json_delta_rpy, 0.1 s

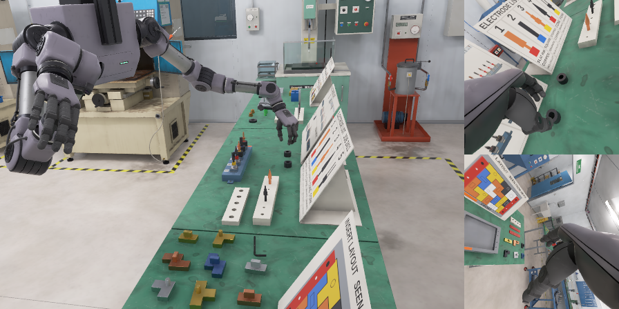R 483 -506 443, 2 -58 -82, 96 -23 19, 96, tips 15 -12 123, 26 105 124, 5 106 125, -16 106 122, -40 102 103. L 467 582 81, 0 -1 -100, -92 40 0, 44, tips 15 -17 124, 23 -76 125, 5 -76 125, -11 -40 66, -27 -38 59. Base. Camera 1120 -871 666, -51 78 -38, 85 53 -6

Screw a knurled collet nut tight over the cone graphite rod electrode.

{"left": {"position": {"x": 1.1, "y": 2.7, "z": -9.5}, "rotation": {"roll": -0.2, "pitch": -0.2, "yaw": 1.8}}}
